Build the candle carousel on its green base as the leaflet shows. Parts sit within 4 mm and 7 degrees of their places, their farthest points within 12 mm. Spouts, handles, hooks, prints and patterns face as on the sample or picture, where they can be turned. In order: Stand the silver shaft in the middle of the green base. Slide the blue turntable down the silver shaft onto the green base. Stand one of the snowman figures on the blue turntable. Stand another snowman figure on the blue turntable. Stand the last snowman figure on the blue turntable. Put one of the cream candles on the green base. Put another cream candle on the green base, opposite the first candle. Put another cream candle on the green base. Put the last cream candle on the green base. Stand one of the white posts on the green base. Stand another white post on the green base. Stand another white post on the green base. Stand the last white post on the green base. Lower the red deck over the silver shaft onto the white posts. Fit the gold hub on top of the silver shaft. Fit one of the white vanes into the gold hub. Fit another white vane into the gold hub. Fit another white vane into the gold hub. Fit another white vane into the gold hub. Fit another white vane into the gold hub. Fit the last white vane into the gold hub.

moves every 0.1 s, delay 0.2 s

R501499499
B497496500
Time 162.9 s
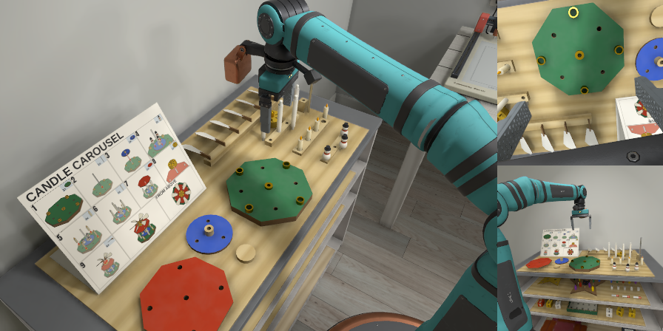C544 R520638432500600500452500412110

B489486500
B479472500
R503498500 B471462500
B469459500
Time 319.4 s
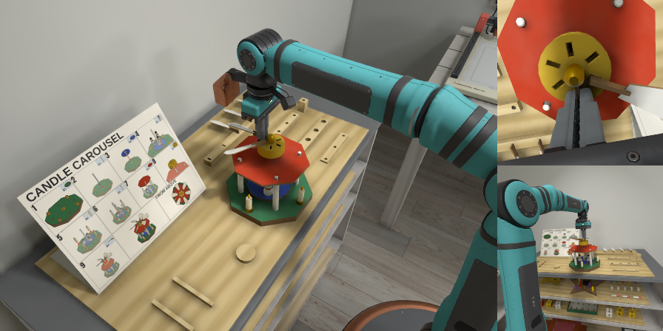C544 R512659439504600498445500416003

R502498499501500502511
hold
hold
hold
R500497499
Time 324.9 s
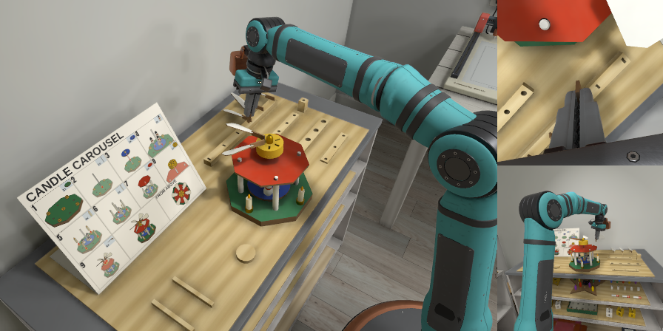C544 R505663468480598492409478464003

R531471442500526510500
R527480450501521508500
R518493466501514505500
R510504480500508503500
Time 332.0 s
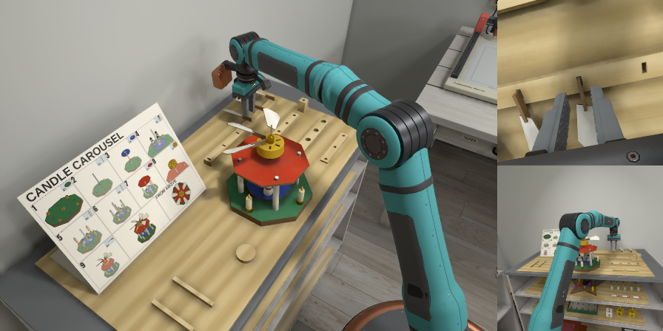C544 R504695514504600498444500417024

R500503499
R500509498500500501500
R500516498
R501519498
R501515499
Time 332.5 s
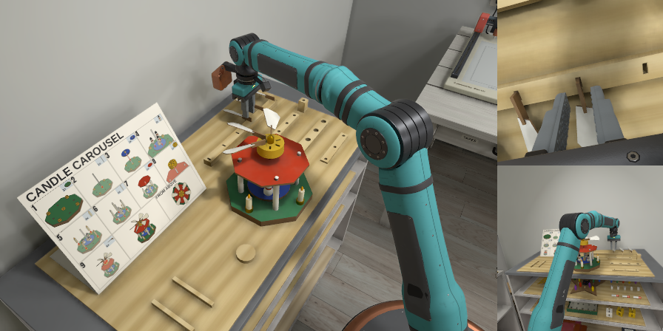C544 R504696513503600498444500417024

hold
hold
R500500499501500500476
hold
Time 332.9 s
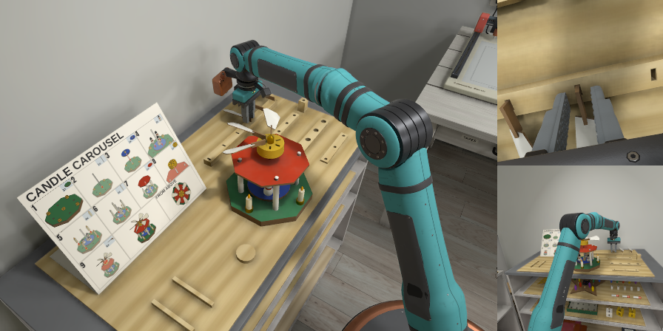C544 R504701513503600498444500417024

hold
R501498499500500500500
R501497499
R501490499
R501479498
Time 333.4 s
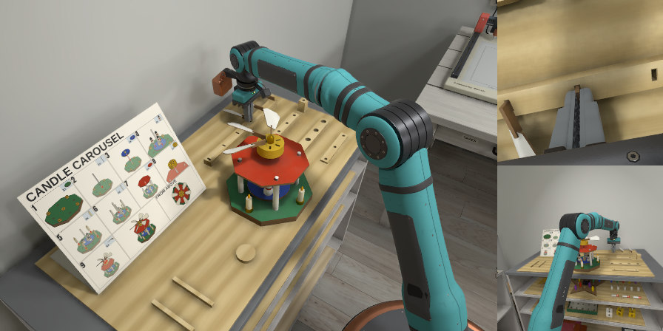C544 R504701513503600498444500417003

R501461496500503500500
R501444492499507501500
R502432484498517502500
R503428475497526504500
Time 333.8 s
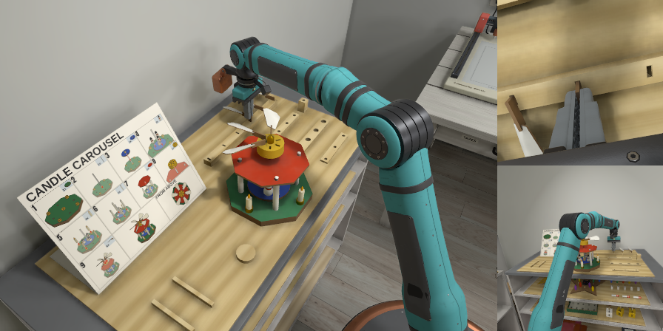C544 R504697513503600498444500417003

R504432465497535505500
R506438459497541507500
R506447454497545508500
R508453452498546508500
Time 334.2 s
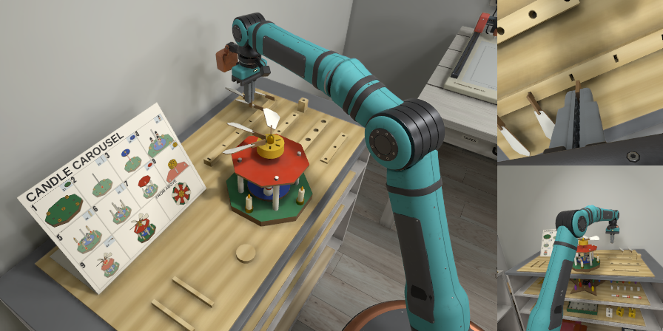C544 R505676507499600496426496433003

R508459449499546508500
R510462447500546508500
R511465444501546508500
R513467442502546508500
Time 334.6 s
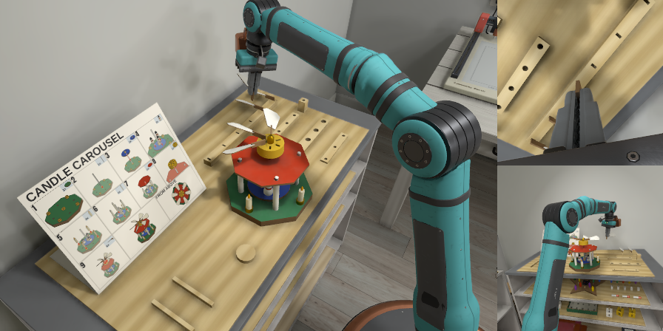C544 R507661493488599496404488476003

R515470440503546508500
R517472439504545507500
R519475436505544506500
R521479435505544506500
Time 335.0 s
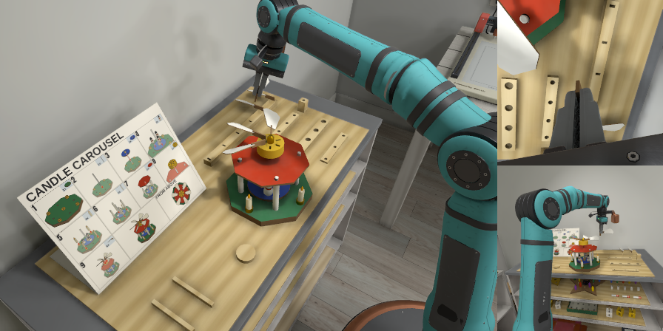C544 R510650476480598506405479525003

R524486433506543505500
R526494434506542504500
R525507441506538503500
R522519452505533502500
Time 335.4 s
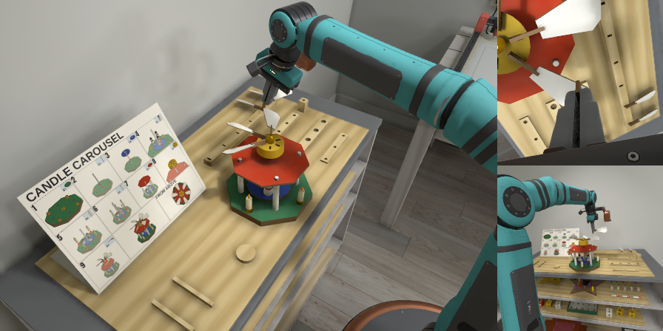C544 R516644456480596522429470564003

R516527468503523502500
R510528482502513501500
R505520492
R502510497500502500500
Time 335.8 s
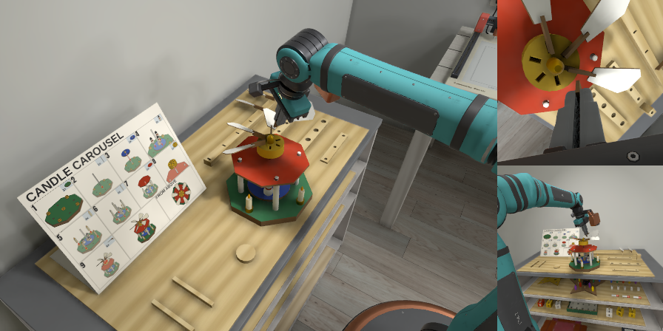C544 R523648439488593534459464584003

hold
R501500499
hold
hold
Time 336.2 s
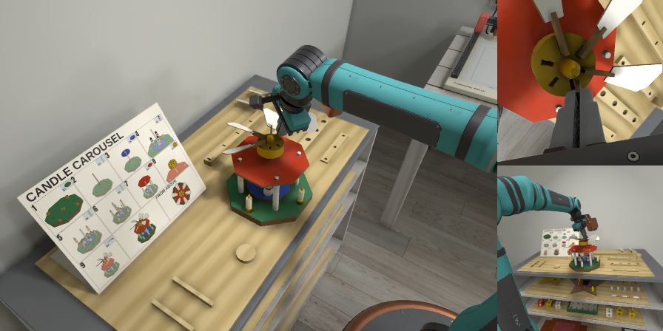C544 R524653437489593535463464586003

R501499499499499500500
R500499499498497500500
R500500498497497500500
R501501497
R502502496
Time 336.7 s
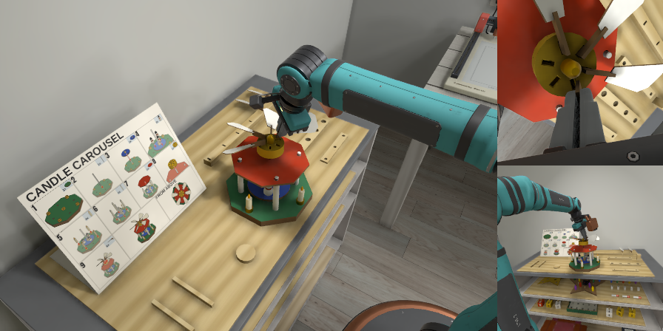C544 R524653437489593534462464586003

R502502496
R502502496
R502501496
R502501496
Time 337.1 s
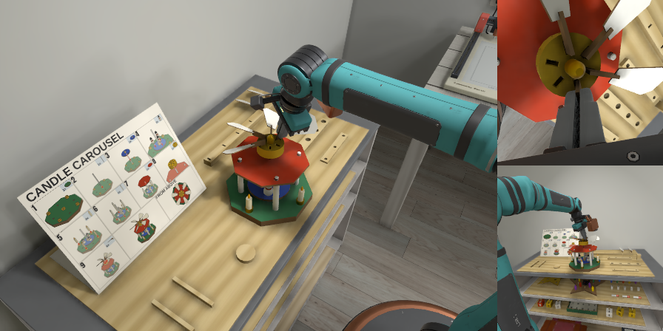C544 R524654436488594532461466586003

R503500496499500498500
R502500497496500496500
R501499498491501492500
R500499500487502489500
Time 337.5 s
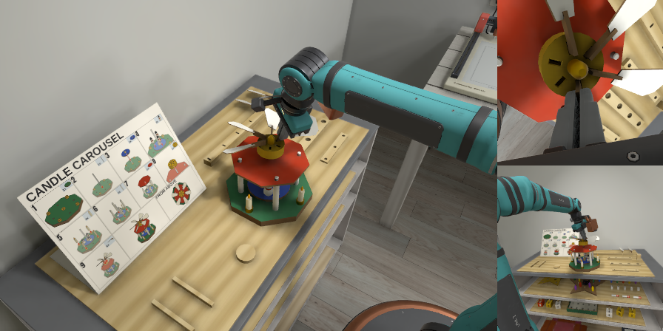C544 R525655435489594532461466586003

R500499501485503487500
R499499501484504487500
R499499501485504488500
R499500501486504491500
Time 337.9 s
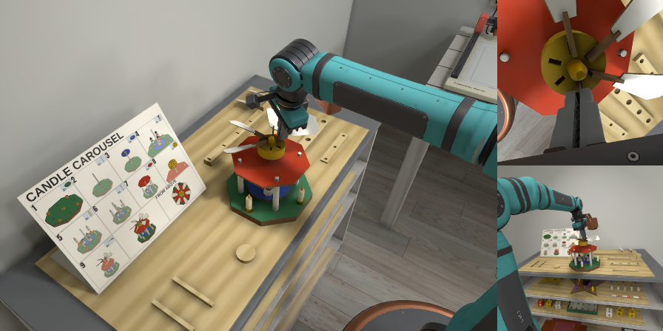C544 R525654435498598522459480589003

R498501501486503495500
R499501501488502502500
R499502501490502508500
R501503501494500510500
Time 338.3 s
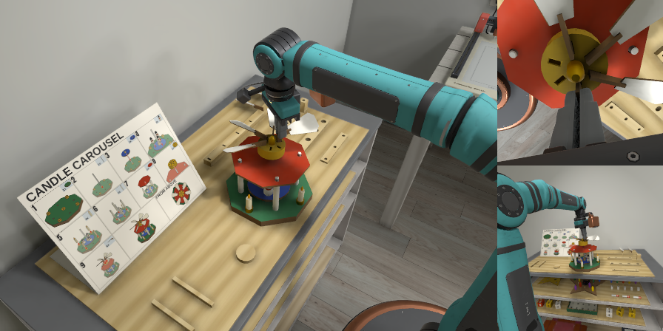C544 R524654436510599506462498593003

R502504500498497508500
R503506500500494505500
R502507500501494504500
R502507500501495503500
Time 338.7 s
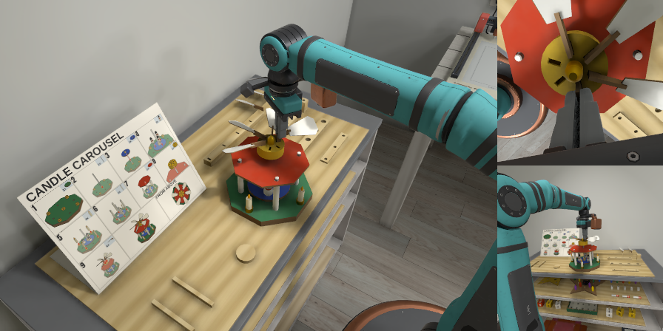C544 R524655437502600497462503593003

R502508500501496503500
R502508500
R502507500500497502500
hold
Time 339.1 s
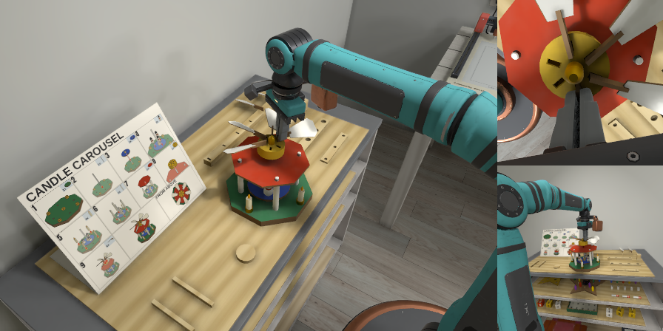C544 R525657437498600498457501590003

R501503499
hold
hold
R500501499501500499500
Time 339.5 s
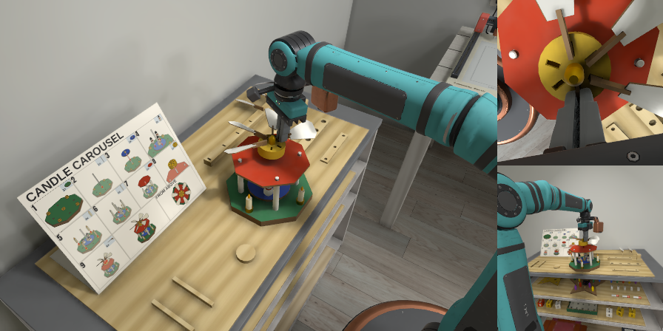C544 R525659437496600498455500589003

R500499499501500498511
hold
R501498499501500498500
hold
R501496499
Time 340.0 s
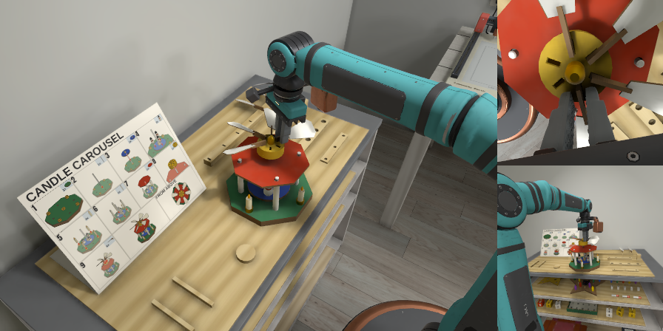C544 R525659437497600498455500589014

R500490499
R500482502
R502474514500503500500
R504471530500506500500
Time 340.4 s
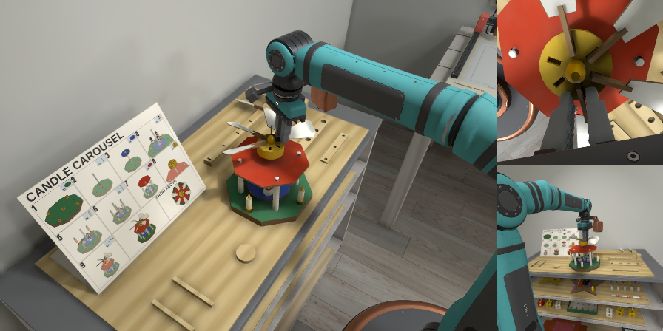C544 R525658437498600499455500589014

R504479553500512500500
R504490571500517499500
R502504582501521499500
R501515585501524498500
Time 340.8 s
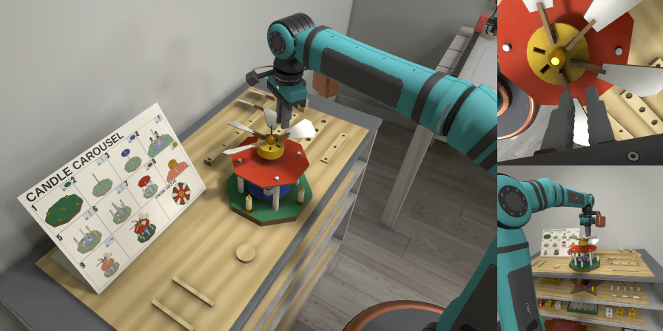C544 R525650445498600499459500591014

R499524584501526498500
R497530582501527498510
R494535580501528498500
R491537578501528498500
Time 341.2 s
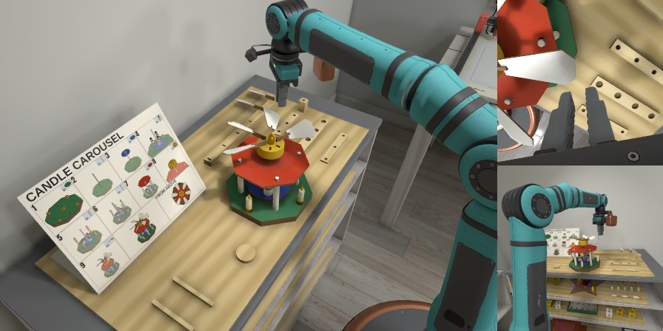C544 R526653471499600499483500598014

R489539576501529498500
R487542575500529499500
R485544573500529499500
R483547570500528499500
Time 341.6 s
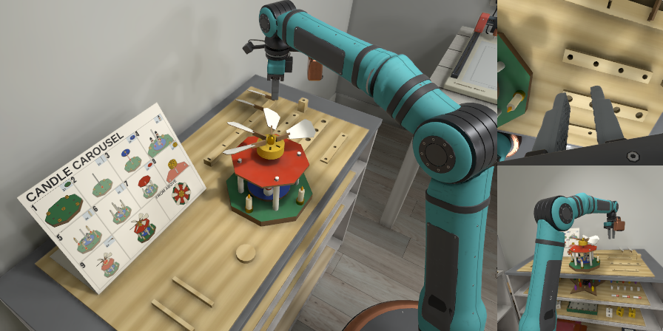C544 R523665496502600499513500599024

R482550564500525498500
R483553555500522499500
R487548539500516499500
R492538522
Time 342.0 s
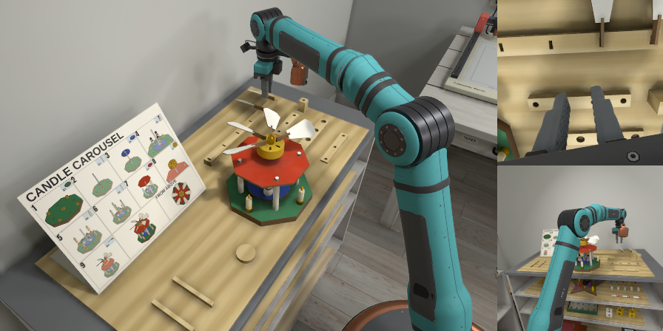C544 R518680519503600498543501590024

R496522508
R499510501
hold
hold
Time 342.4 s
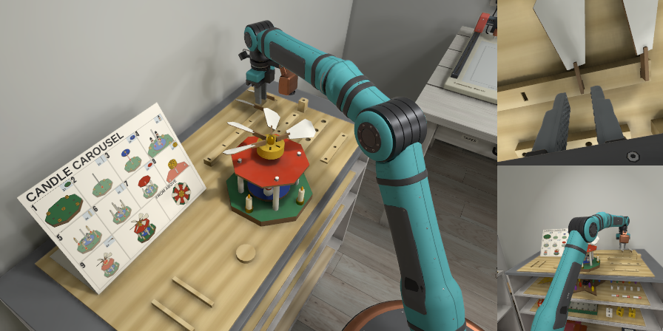C544 R515693529504600497555500583024

hold
hold
R500503499501500500500
R500509500
R500516500
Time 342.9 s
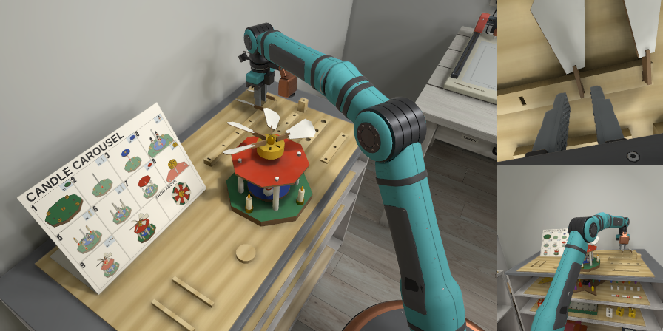C544 R515695529503600497555500583024

R501519500
R501515499
R501509498
hold
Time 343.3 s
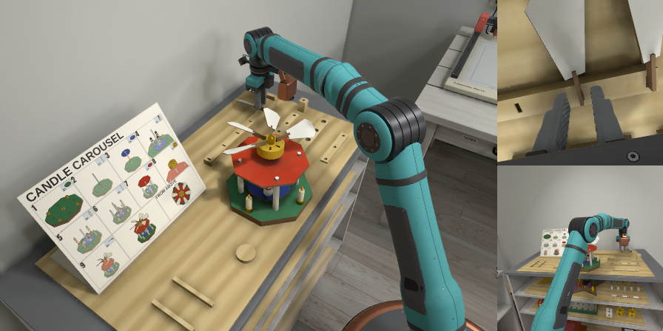C544 R514699530503600498555500583024

R500500499500500500476
R500499499
hold
hold
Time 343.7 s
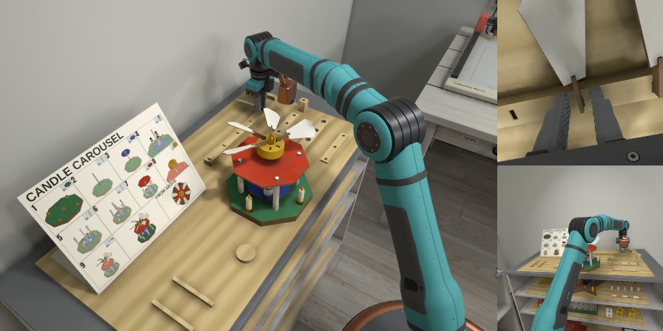C544 R515701529503600498555500583013

R500497499
R500490499
R500480498
R501462496500495501500
R501447491500489502500
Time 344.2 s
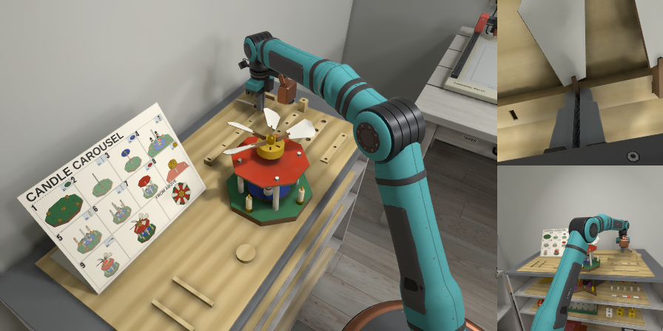C544 R515701530504600498555500583003

R502439482498478502500
R503438472497467502500
R504444463495459502500
R504450458495455502500
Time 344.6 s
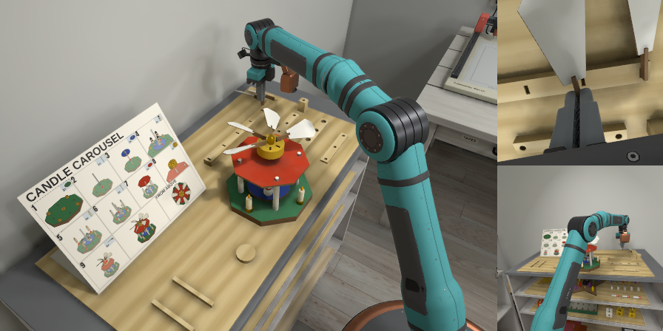C544 R515688528502600498547501588003

R505457454494454502500
R505461451494453501500
R505463448494453500500
R505465446494453499500
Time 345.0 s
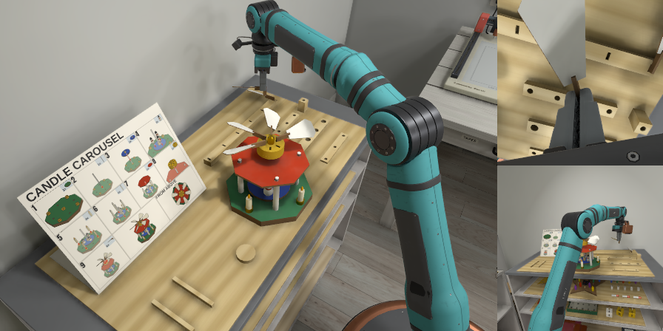C544 R516672516502600494503506600003

R505466445494453498500
R506467444494453498500
R505469442495453497500
R506471441495454496500
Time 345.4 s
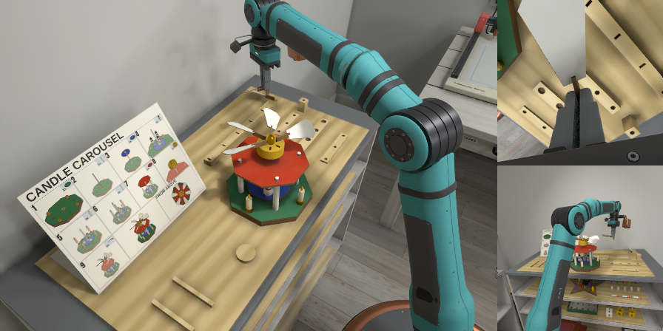C544 R517661500507599490453513587003

R506472439496454496500
R506474440496454495500
R506476439497454495500
R506479439497454494500
